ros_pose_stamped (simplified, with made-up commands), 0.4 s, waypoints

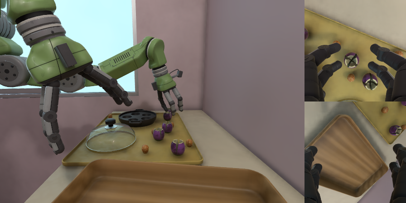R 426 -124 181, 35 13 -93, 80 47 37, 126, tips 18 -74 147, 18 74 147, -18 74 147, -18 -74 147. L 696 177 112, 34 5 -94, 13 -99 0, 50, tips 18 33 146, 18 -33 147, -18 -33 147, -18 33 147. Base. Camera 476 -438 272, 21 96 -20, 98 -21 -2
right_pose: {position: {x: 0.4256, y: -0.1235, z: 0.1810}, orientation: {x: 0.491, y: 0.850, z: 0.147, w: 0.122}}
right_gripper: {position: 0.1261}
right_thumb: {thumb_x: 0.0184, thumb_y: -0.0738, thumb_z: 0.1467}
right_index: {index_x: 0.0184, index_y: 0.0737, index_z: 0.1467}
right_middle: {middle_x: -0.0184, middle_y: 0.0737, middle_z: 0.1467}
right_ring: {ring_x: -0.0184, ring_y: -0.0736, ring_z: 0.1467}
left_pose: {position: {x: 0.6958, y: 0.1767, z: 0.1116}, orientation: {x: -0.982, y: -0.066, z: -0.175, w: 0.012}}
left_gripper: {position: 0.0500}
left_thumb: {thumb_x: 0.0184, thumb_y: 0.0331, thumb_z: 0.1463}
left_index: {index_x: 0.0184, index_y: -0.0329, index_z: 0.1467}
left_middle: {middle_x: -0.0184, middle_y: -0.0329, middle_z: 0.1467}
left_ring: {ring_x: -0.0184, ring_y: 0.0329, ring_z: 0.1467}
base: {forward: 0.0000, left: 0.0000, turn_left: 0.000}

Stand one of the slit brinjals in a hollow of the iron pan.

right_pose: {position: {x: 0.4256, y: -0.1235, z: 0.1770}, orientation: {x: 0.491, y: 0.850, z: 0.146, w: 0.122}}
left_pose: {position: {x: 0.6958, y: 0.1767, z: 0.1076}, orientation: {x: -0.983, y: -0.066, z: -0.170, w: 0.009}}
left_thumb: {thumb_x: 0.0184, thumb_y: 0.0332, thumb_z: 0.1468}
left_index: {index_x: 0.0184, index_y: -0.0326, index_z: 0.1467}
left_middle: {middle_x: -0.0184, middle_y: -0.0326, middle_z: 0.1467}
left_ring: {ring_x: -0.0184, ring_y: 0.0326, ring_z: 0.1467}
base: {forward: -0.0003, left: 0.0002, turn_left: 0.000}
